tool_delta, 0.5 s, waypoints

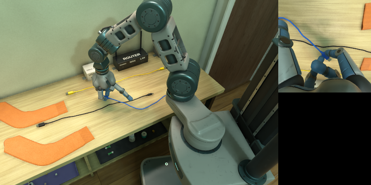R -147 734 668, 0 100 -1, -97 0 26, 84, tips 0 -126 136, 14 0 158, 0 -23 98, -14 0 158. Base. Camera 1551, 2 73 69, 100 -2 0

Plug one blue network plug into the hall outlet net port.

R420529504499499561499i492500496m500500500r508500496
